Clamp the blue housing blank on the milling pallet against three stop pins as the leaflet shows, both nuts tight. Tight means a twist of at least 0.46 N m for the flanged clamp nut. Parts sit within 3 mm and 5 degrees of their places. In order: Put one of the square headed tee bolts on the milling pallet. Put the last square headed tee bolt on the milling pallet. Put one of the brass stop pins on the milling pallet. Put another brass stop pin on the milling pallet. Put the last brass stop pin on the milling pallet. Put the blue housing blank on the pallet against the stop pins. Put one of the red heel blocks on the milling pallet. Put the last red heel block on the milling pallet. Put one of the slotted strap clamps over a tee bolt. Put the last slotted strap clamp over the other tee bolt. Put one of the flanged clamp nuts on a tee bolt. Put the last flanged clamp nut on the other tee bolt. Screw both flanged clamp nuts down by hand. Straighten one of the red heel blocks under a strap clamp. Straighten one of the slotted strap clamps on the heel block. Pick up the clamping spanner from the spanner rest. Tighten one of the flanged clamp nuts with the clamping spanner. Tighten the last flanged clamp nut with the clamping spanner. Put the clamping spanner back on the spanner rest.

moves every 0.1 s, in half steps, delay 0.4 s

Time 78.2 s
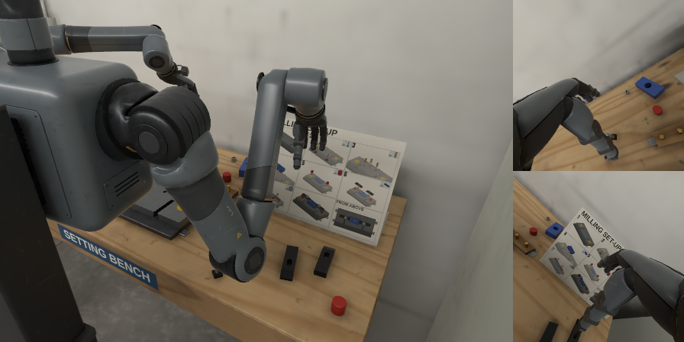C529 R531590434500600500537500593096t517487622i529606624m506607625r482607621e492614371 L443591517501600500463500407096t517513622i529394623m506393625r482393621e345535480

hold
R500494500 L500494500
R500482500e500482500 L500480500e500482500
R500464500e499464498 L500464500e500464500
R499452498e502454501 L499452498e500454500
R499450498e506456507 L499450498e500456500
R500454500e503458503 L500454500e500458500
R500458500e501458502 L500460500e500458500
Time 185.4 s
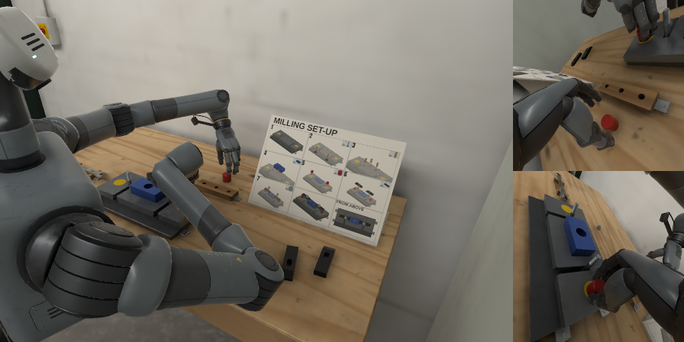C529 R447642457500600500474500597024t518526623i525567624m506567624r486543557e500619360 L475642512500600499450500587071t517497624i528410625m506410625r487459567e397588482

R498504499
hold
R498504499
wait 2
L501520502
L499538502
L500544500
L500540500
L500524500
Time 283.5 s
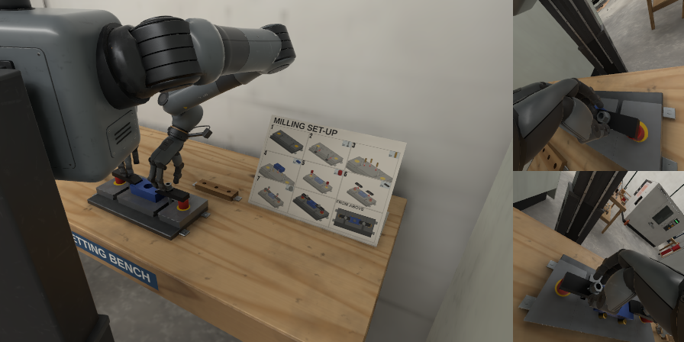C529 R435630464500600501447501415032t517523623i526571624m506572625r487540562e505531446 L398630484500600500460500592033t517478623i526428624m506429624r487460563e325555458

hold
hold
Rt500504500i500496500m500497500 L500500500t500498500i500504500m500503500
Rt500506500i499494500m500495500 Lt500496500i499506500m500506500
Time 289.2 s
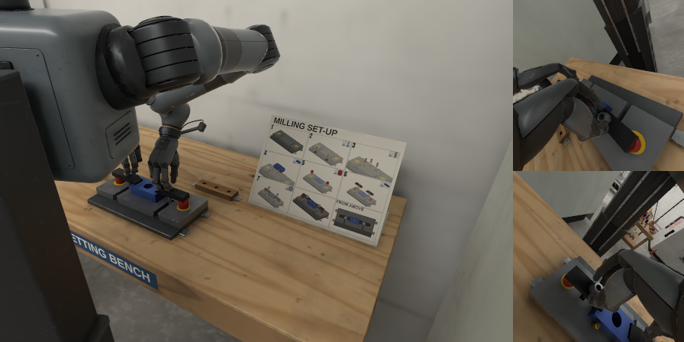C529 R436630464500600501469501405023t517526624i525567624m506566625r487540567e500531450 L398630484501600500439501580023t517473623i525433624m506434625r487460567e320556454

Rt499504500i500496500m500501500 Lt500496500i500505500m500506500
Rt499499500i500496500 Lt500501500i500499500m500506500
Rt500502499i500499500m500498499 Li500499500m500506500
Rt501510497i500497499m500494498r500500499 Lt501492498i500505499m500503498
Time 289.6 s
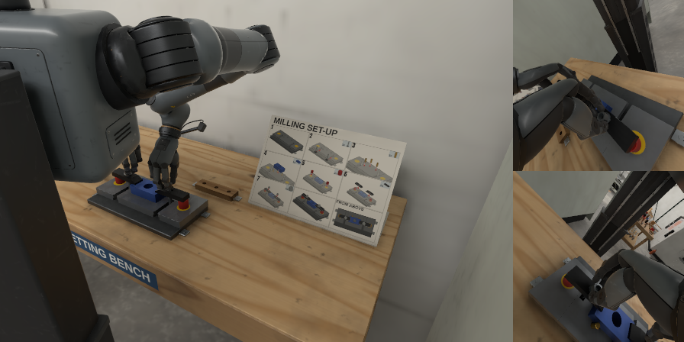C529 R436630464500600501469501405015t517530624i525562624m506563625r487540567e500531450 L398630484501600500439501580015t516470624i525437625m506441625r487460567e320556454

Rt502517495i500494498m500492497r500500497 Lt502481495i499510498m500505497r500500497
Ri499493497m500492497 Lm500503497
R500500500500504500500t502516495i499492497m500491496r500500497 L500500500500504500500t502481494i499510496m500505497r500500497
R499500498500516500500m500490496r500500497 L499500498500516500500i499511496r500500497
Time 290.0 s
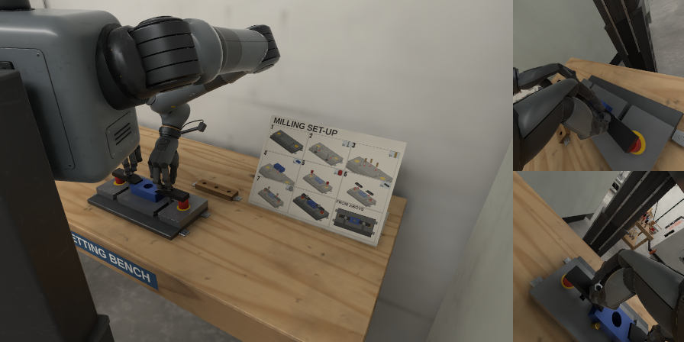C529 R436630464500600501469501405013t517532623i525560625m506563625r487540566e500531450 L398630484501600500439501580012t517471624i525438625m506447625r487460567e320556454

R499498498500530500500i500494498r500500497 L501500498500532500500t502481494r500500497
R500500500500546500500r500500497 L502500499500548500500i499512496r500500497e538492525
R500500500500556500500 L502500499500560500500t503479493i499513496m500506497r500500497
R502500499501560502500t501516494i499493497r500501497 L500500500501566502500t503477491i499514495m500507496
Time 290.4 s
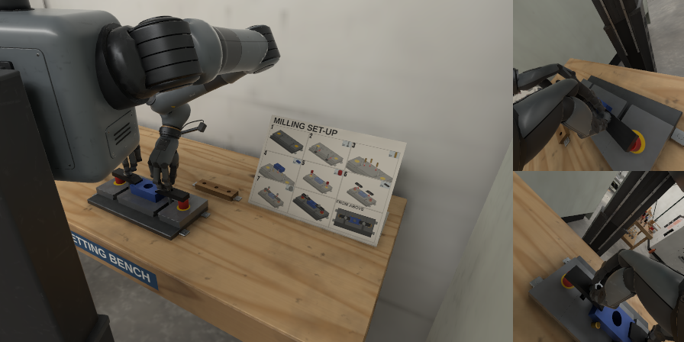C529 R435630464500600500465501406010t517534623i525559624m506563624r487540563e501531449 L398630484501600500443501582008t516468623i525438625m506447624r487460563e321556455

R500500500501560502500t502518493i499492497m500489495 L500500500501566502500t503476491i499515495m500508496r500499497
R500500500500560500500t502521492i499490497m500487495r500501498e534478474 L500500500502566499500t503476490i499516494
R498498501502556499500r500501498 L500500500502560499500
R498498501502544501500t502522491i499489496m500487494 L498500501501548502500r500499499
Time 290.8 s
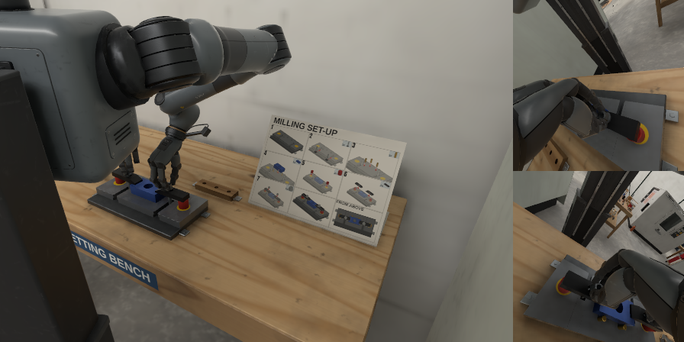C529 R436630464501600500432501427010t517534623i525559624m506563625r487540559e508530444 L398630484501600499482501598008t516467623i525438625m506447624r487460559e330555460

R499500502501530502500r500501499 L499500502501532502500
R501500504500514500500 L501500502500516500500
R499498504500504500500
hold
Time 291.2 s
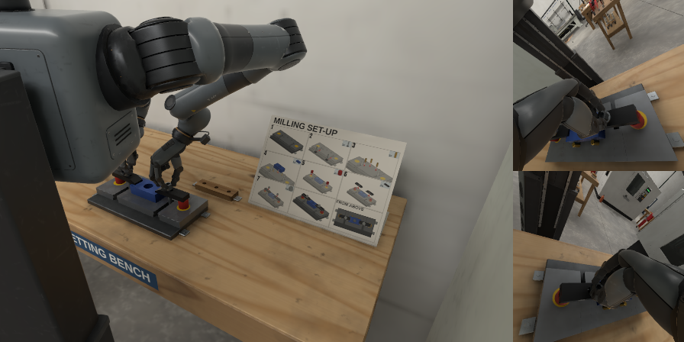C529 R435630463500600501408501460010t517535623i525558624m506563625r487542557e514526439 L398630484501600499526500597007t516466623i525438625m506447624r487459557e338554463

hold
hold
Rt502520493i499491497m500488495 Lt503479492i499515494m500507496r500499500
R501500504t501509497i500496498m500494498 L500500500502498499500t501490497i499507498m500503498
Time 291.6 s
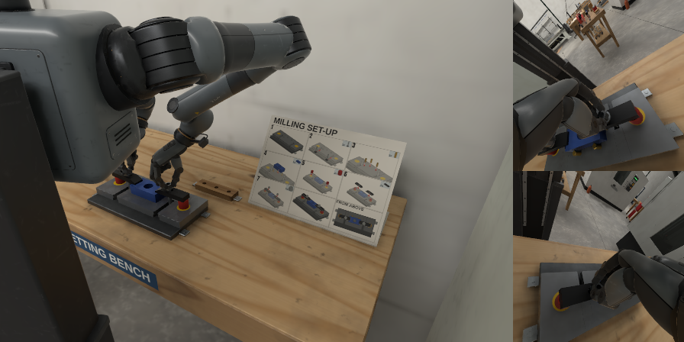C529 R435630463500600500406500467009t517535623i525558624m506563625r486542556e515526438 L398630484501600499533501594007t516466623i525438625m506447624r487458557e339554463

R501500504502496499500t500499500i500501500m500501500 Lt500501500i500499500m500499500r500501500
R499500504502492499500t500499500 L499500502500494500500r500501500
R499500502500482500500t500498500i500501500m500501500 L499500502500482500500t500501500i500498500m500498500
R501500502500468500500t500498500i500502500m500502500 L500500500500466500500t500501500i500498500m500498500e482498497
R501500502499446498500t500496500i500503500m500504500e474514524 L500500500500444500500t500503500i500496500m500496500
R499500502499426498500t500491500i501511500m500509500r500499504 L498500501500424500500t501510500i501492500m500486501r500501504
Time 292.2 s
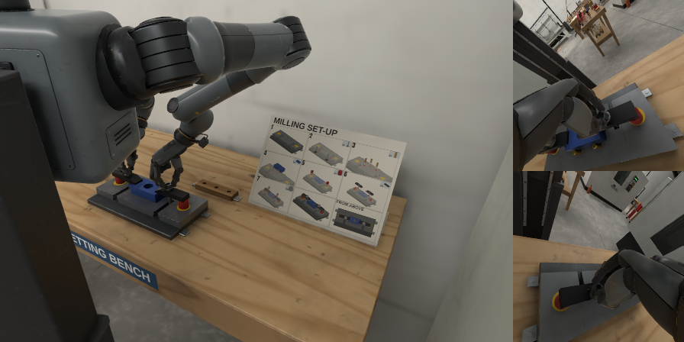C529 R436630463500600501406500465012t517533623i525560624m506564625r486542556e515526438 L398630484501600500532500595010t516468623i525437625m506446624r487458557e338554463

R498500501499418498500t500491500i501511500m500506500r500498506e451518539 L498500501499414498500t501510500m500485500r500502506
R498500499498422499500i501507500m500503499r500498508 L498500499499416498500t501506500i500496499m500489500r500501508
R499498498498436499500 L499498498499432498500m500495500
R499500498500454500500i500499500m500499500r500500504e465500522 L500498500499452498500r500500504
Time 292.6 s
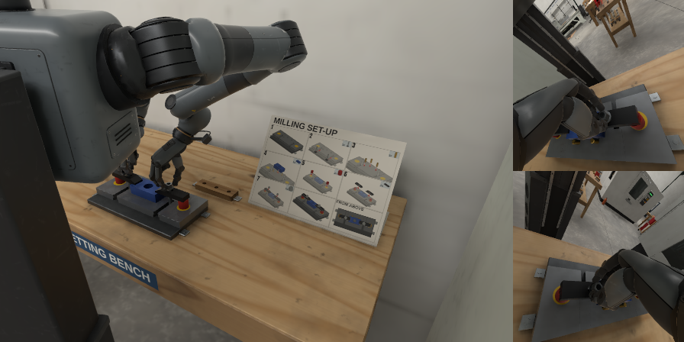C529 R436630464500600501421501439019t517530623i525563624m506567625r486542556e510530443 L398630484500600500499500600016t516471623i525433625m506442624r487458557e332555461

R502500499500476500500 L502500499500474500500r500500502
R502500499500492500500r500500502
Rr500500501
hold
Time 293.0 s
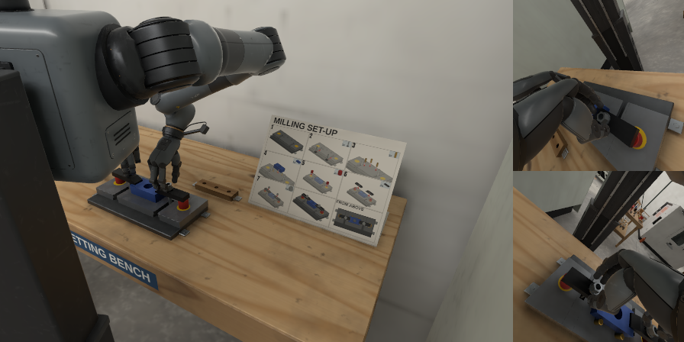C529 R435630464500600500463500407033t517522623i526572624m506572624r487540565e501532449 L398630484501600500446500584033t517478623i526428624m506429624r487460565e320556455

Rt500501500i500498500m500497500 L500500500499500498500t500498500i500502500m500502500
Rt500504500i500496500m500495500 Lt500496500i500504500m500504500
Ri500496500m500495500 L499500498500500500500t500496500m500504500
Ri500496500m500495500 Lt500496500i500504500m500504500
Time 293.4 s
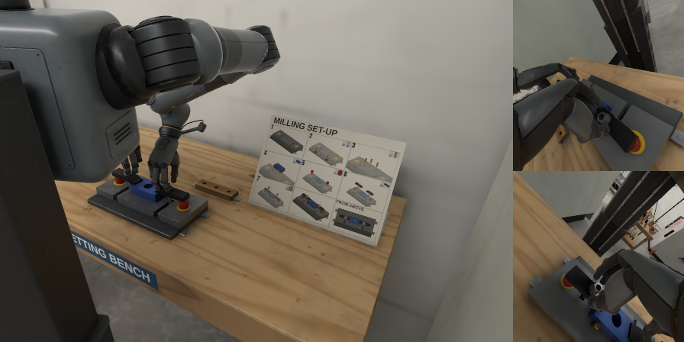C529 R436630464500600501469500405033t517522623i526571624m506571625r487540567e500532449 L398630484500600500440500580033t517478623i526428624m506429624r487460566e320556454

Rt500503500i500496500m500495500 Lt500497500i500504500m500504500
Ri500496500m500495500 Lt500497500i500504500m500504500
Rt500503500i500496500m500494499 Lt500497500i500504500m500504500
Rt500503500i500496500m500499499 Lt500497500i500504500m500505500
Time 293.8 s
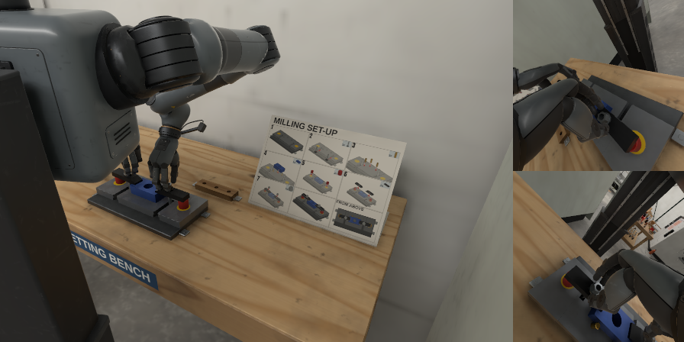C529 R436630464500600501469501405025t517525623i525568624m506567625r487540567e500532449 L398630484501600500440501580026t517475623i525432624m506432624r487460566e320556454

Rt500503500i500496500 Lt500496500i500504500m500505500
Rt500503500i500496500m500501500 Lt500499500i500504500m500505500
Rt500499500i500495500 Lt500501500i500499500m500505500
Rt500503499i500498499m500498499 Lm500505500
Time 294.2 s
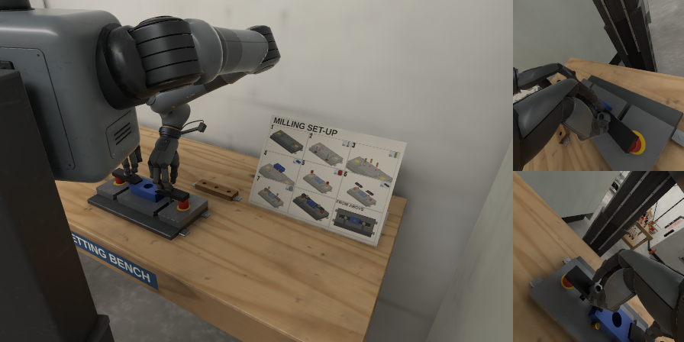C529 R436630464500600500469500405018t517528623i525563624m506562625r487540567e500532449 L398630484501600500440501580018t517472623i525436624m506437624r487460566e320556454

Rt501512497i500495498m500493497r500500497 Lm500505500
Rt501514496i500494497 Lm500505500
Rt501515495i499493497m500492497r500500497 Lt500491498i500504499m500502498r500500499
Rr500500497 Lt501486497i499506499m500503497r500500497
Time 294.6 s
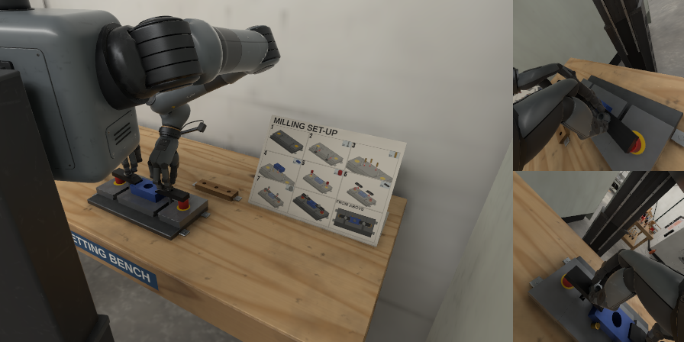C529 R436630464500600500469500405016t517529623i525560625m506563625r487540567e500532449 L398630484501600500440501580015t517472624i525438625m506443625r487460566e320556454

R500498500500502500500t502515496i499493498m500491497r500500497 L500498500500502500500t501488497
R500498500500514500500r500500497 L500498500500514500500t501487496i499506498m500504498r500500497
R500498500500528500500r500500497 L501500498500530500500t501485495i499508497m500505497r500500497
R500500500500544500500 L501500498500546500500t502485495i499509497
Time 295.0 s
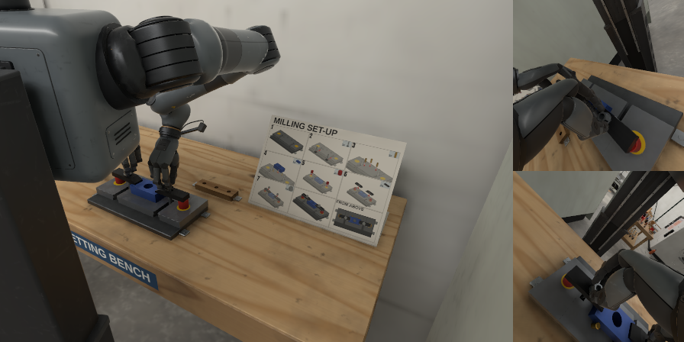C529 R436630464500600500469500405011t517533622i525558624m506562624r487540563e500532449 L398630484501600500440501580011t517470623i525438624m506447624r487460566e320556454

R500500500502558499500m500490496r500501497 L502498499500558500500t502484495i499509497m500505498r500500497e545492527
R502500499502564499500t501515495i499492497 L500498500501564502500t502481493i499511496m500506497r500500497
R500500500501564502500t502517494i499490497m500488495e539484470 L500498500501566502500t502480493
R500500500501566502500t502520492i499489496m500487494r500501499 L500500500500568500500t503478492i499513495m500507496r500499498
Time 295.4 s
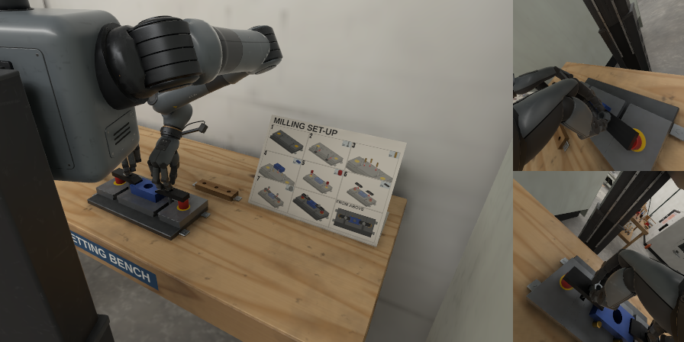C529 R435630464500600500455500411011t517533623i525558624m506562625r487540560e504532447 L398630484501600500453501588008t517468623i525438624m506448623r487460562e324556457

R501500502500562500500t502521492 L498500501500564500500
R501500502500550500500r500501499 L498498501502552501500t503477491i499515495m500508496r500499499
R499500502501536502500m500487494e512480490 L501498502502536501500r500499499
R499498502502520501500 L501498502500520500500
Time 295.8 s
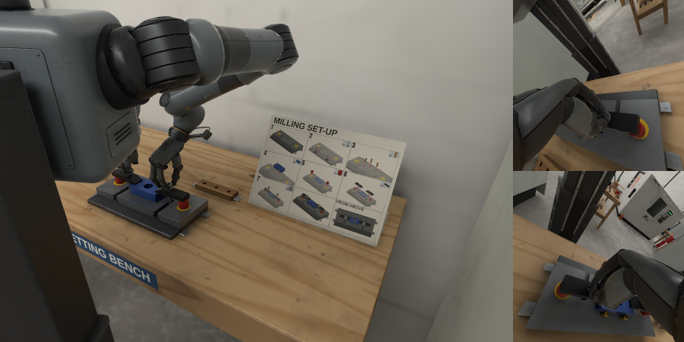C529 R436630463500600500419501441011t517533623i525558624m506562625r487541557e512528441 L398630484501600499499501600008t517467623i525438624m506448623r487460559e335555462

R499498502502506499500
hold
hold
hold
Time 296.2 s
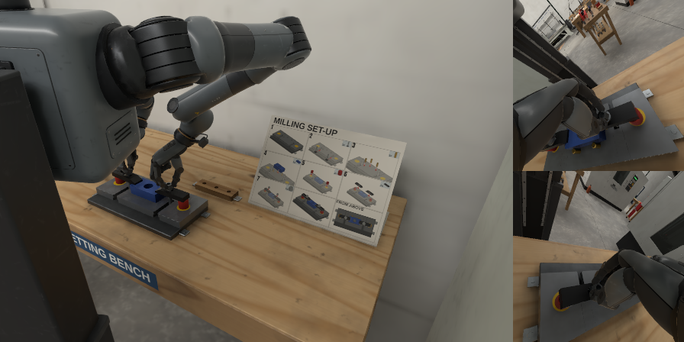C529 R436630463500600500404500471010t517534623i524558624m506562624r486542556e516525438 L398630484500600500534500594007t517467623i525438625m506449623r487458557e339554464

Li499516494m500507497r500499499
L498498501
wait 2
Rt501511496i500495498m500493497 Lt501488497i499508498m500503499
R501500504t500499500i500499500m500499500 L498498501500498500500t500499500i500500501m500500499
R501500504500496500500i500501500m500501500 Lt500501500i500499500m500499500
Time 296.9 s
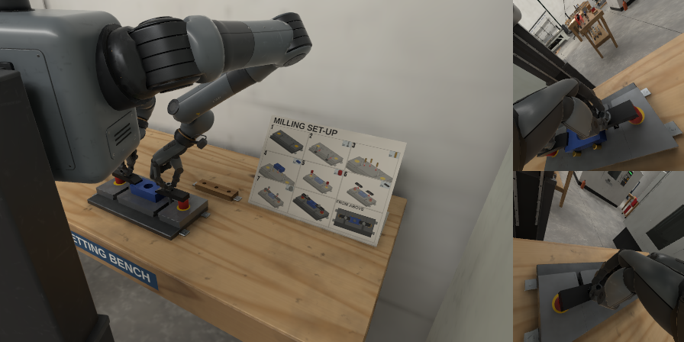C529 R435630463500600500404500473010t517533623i524558624m506562624r486543556e515524438 L398630484501600499535500594007t517467623i525438624m506449623r486457556e339554464

R501500502500492500500t500499500i500502500m500502500 L500498500500494500500t500501500i500498500m500498500
R501500502500482500500t500498500i500502500m500502500 L500500500500482500500t500501499i500498499m500498500
R501500502501466498500t500497500i500502500m500502500 L500500500500464500500t500502500i500497500m500497500e480496495
R499500502501442498500t500491500i501510499m500508499r500499504 L498500501500442500500t500508500i501492500m500485500r500502504
R498500501500422500500t499492500i501512499r500498506 L498500501500422500500t500510500i501492500m500483501r500503506
R498500499498414501500i501511500m500505500r500498508e451524539 L498500501500412500500t500506500i500495500r500502507
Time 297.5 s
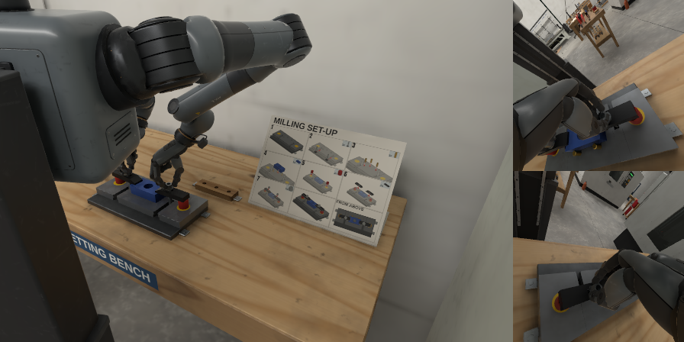C529 R436630463500600500405500469015t518531623i525561625m506564625r486543556e515526438 L398630484501600499531500595012t517470623i525436625m506447623r486457556e338554463

R498500501499416498500i500504501 L500500500499416498500i500499500r500501506
R501498502499432498500i500499501r500500504 L499500498499432498500r500500504
R500500500499450498500 L499498498499450498500r500500503
R501500498499474498500r500500502e475500515 L502498499500474500500
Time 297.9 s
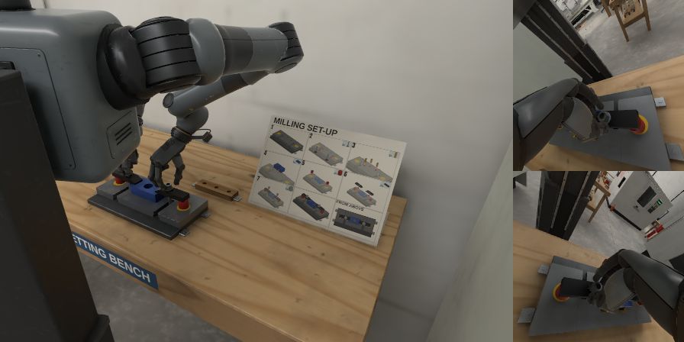C529 R436630464500600501430500429031t517524623i526571624m506571624r487541561e508531444 L398630484500600500483500599031t517478623i526428625m506432624r487460561e328555459

L502500499500490500500
R502500501500500500500
hold
Lm500499500
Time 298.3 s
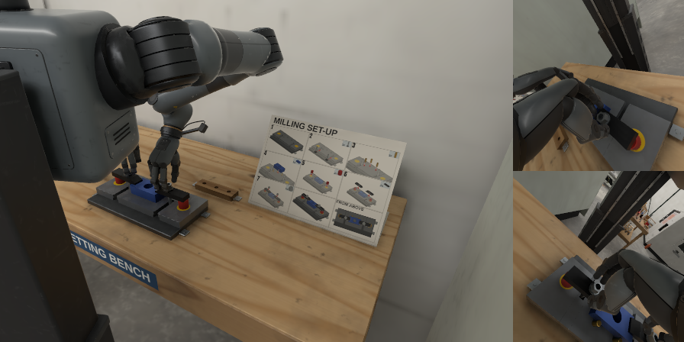C529 R435630464500600501468501405033t517522623i526572625m506572625r487540566e500533449 L397630484501600500441501581033t517478623i526428625m506429624r487460566e320556454

hold
L499500498
R498500499
L499502498
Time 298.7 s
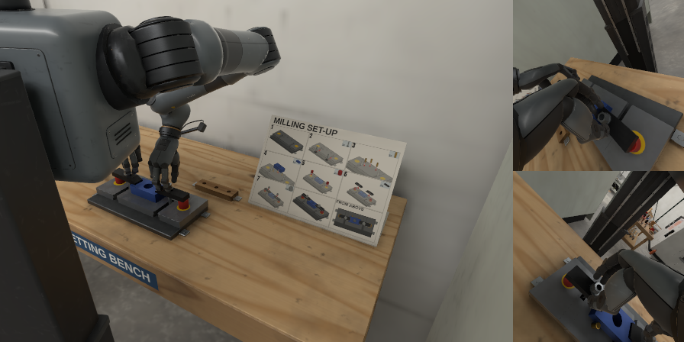C529 R436630464500600500469500405033t517522623i526572625m506572625r487540567e500532449 L398630484501600500439501579033t517478623i526428625m506429624r487460566e319556454

hold
L500500500
hold
Rt500503501i499494500m500495500 Lt500496500i499505500m500504500
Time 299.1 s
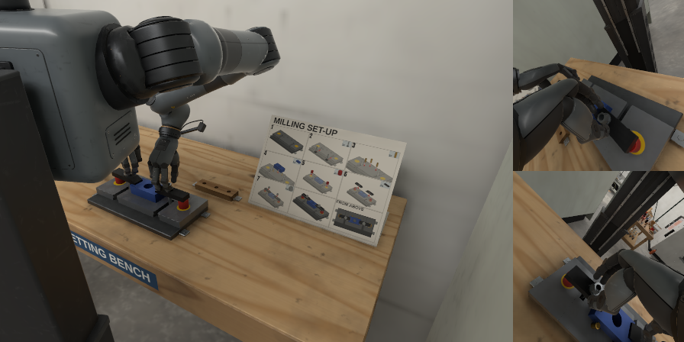C529 R435630464500600500469500405033t517522623i526572625m506572625r487540567e500532449 L398630484501600500439501580033t517478623i526428625m506428624r487460566e319556454

hold
Rt500504501i499494500m500495500 Li499506500m500504501
Rt500505500i499494500m500495500 Lt500497501i499506500m500504501
Rt500506500i499494500m500495500 Li499506500m500505500
Rt500506500i499493500m500495500 Lt500497500i499506499m500506499
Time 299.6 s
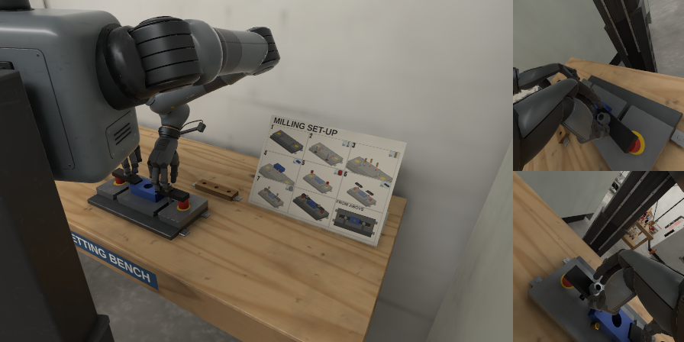C529 R435630464500600500469500405029t517523624i525569625m506569625r487540567e500532449 L398630484501600500439501580030t517477623i526431625m506430624r487460566e319556454

Rt500506500i499493500m500495500 Lt500495500i499506500m500506500
Rt500501499i500497499m500499499 Lt500494500i500504500m500505500
Rt501511497i500494498m500496498r500500499 Lt500499500i500500499m500505500
Rt502520493i499490496m500491496r500500497 Lt500500499i500500499m500506499
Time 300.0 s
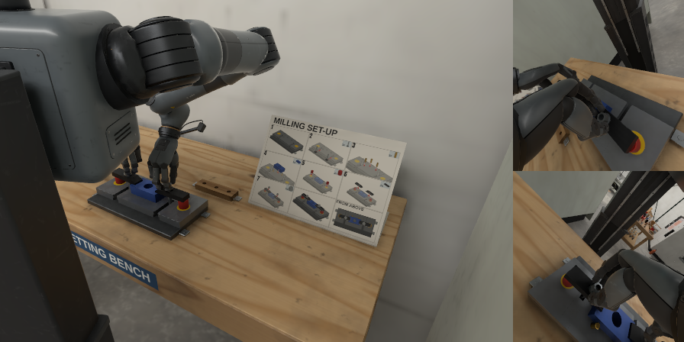C529 R435630464500600500469500405017t517529624i525562625m506563625r487540567e500532449 L398630484501600500439501580020t517473624i525438625m506435625r487460566e319556454

Rt503527490i499487495m500488495 Lm500505500
Rm500488494r500500497 Lm500505500
R500498500t503518494i499490496m500490496r500500497 Lt501494499i500502499m500501499
Rt503517494r500500497 Lt501487498i500505499m500502498r500500498
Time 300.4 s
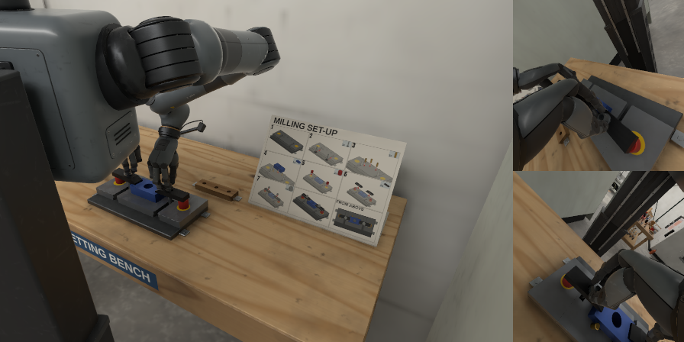C529 R435630464500600500469501405013t517531624i525559625m506562624r487540566e500532449 L398630484501600500439501580015t517472624i525439625m506442625r487460566e319556454

Ri499491497r500500497 Lt501486496i500506498m500503497r500500497
Rr500500497 Lt501485496i499508498m500505497
R500498500500508500500 L499500498500508500500t501485495i499510497m500506497r500500497
R500498500500520500500r500501498 L499500498500522500500t502484495i499511496m500506497r500500497e516494512
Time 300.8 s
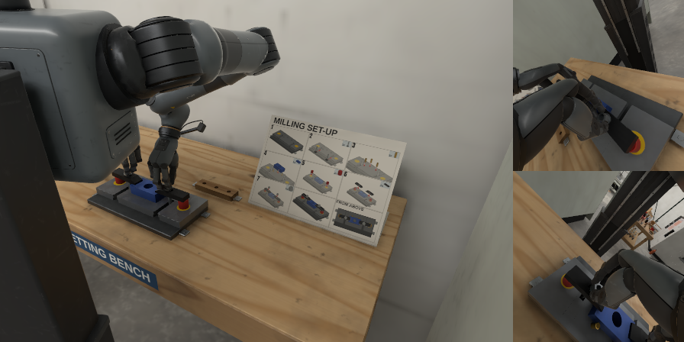C529 R435630464500600500469500405010t516533623i524558625m506562624r487540562e500532449 L398630484501600500439501580012t517471623i525439624m506445624r487460566e319556454

R500498500500536500500 L500500500500540500500t502483495i499511496m500507497
R500498500500552500500 L502500499500556500500r500500497
R500498500502560501500r500501499e539484475 L502500499500564500500
R500498500502562501500t502520493i499489496m500488495 L500500500502566501500t502481494i499511496r500499497
